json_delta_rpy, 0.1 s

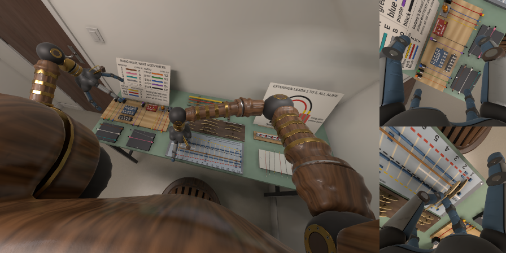R 403 157 884, 1 1 -100, 7 100 1, 0, tips 0 -10 179, 132 0 169, 0 9 179, -136 0 166. L 519 633 1063, 21 -27 -94, -37 -91 18, 195, tips 0 110 179, 110 0 179, 0 -110 179, -110 0 179. Base. Camera 100 22 1635, 48 12 -87, 25 -97 0

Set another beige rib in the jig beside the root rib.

{"right": {"position": {"x": -3.3, "y": -0.1, "z": -0.4}, "rotation": {"roll": 0.0, "pitch": 0.0, "yaw": 1.2}}}
